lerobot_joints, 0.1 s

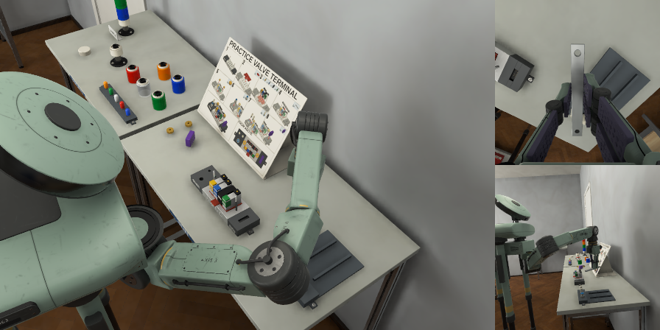R joints 57 113 -75 106 -64 97 11, 670 6 165, 0 -1 -100, 67 -74 1, 15. Torso joints 584. Base. Camera 152 -645 1115, 33 62 -71, 88 -47 1
{"j1.pos": 57.4, "j2.pos": 112.9, "j3.pos": -75.1, "j4.pos": 105.8, "j5.pos": -64.0, "j6.pos": 97.2, "j7.pos": 10.9, "grip.pos": 13, "t1.pos": 584.4, "forward.pos": 0.0, "left.pos": 0.0, "turn_left.pos": 0.0}

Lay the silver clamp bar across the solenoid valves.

{"j1.pos": 55.9, "j2.pos": 113.9, "j3.pos": -72.7, "j4.pos": 109.3, "j5.pos": -61.5, "j6.pos": 96.9, "j7.pos": 42.6, "grip.pos": 6, "t1.pos": 584.1, "forward.pos": -0.1, "left.pos": 0.1, "turn_left.pos": 0.0}
